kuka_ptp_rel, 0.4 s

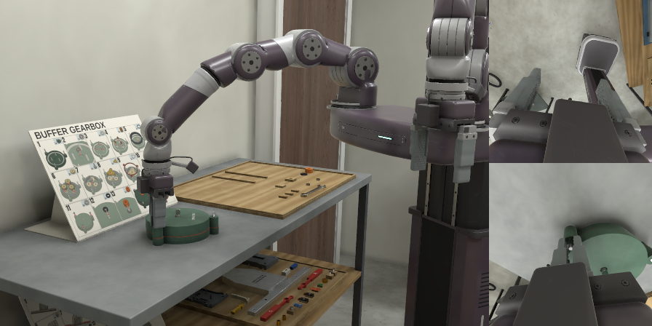R joints 3 73 17 44 0 47 -7, 593 -217 58, 0 0 -100, 6 -100 0, 12. L joints 39 -4 27 129 0 28 -39, 248 341 274, 0 0 -100, 0 -100 0, 94. Torso joints 865. Base. Camera 973 1089 483, -42 -89 -20, -91 42 1

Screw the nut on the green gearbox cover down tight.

R: PTP_REL {A1 -0.10, A2 0.44, A3 -0.36, A4 -0.28, A5 -0.23, A6 0.38, A7 48.00}
R: GRIP(6.9)
L: PTP_REL {A1 -0.04, A2 0.05, A3 0.00, A4 -0.05, A5 -0.02, A6 0.02, A7 0.06}
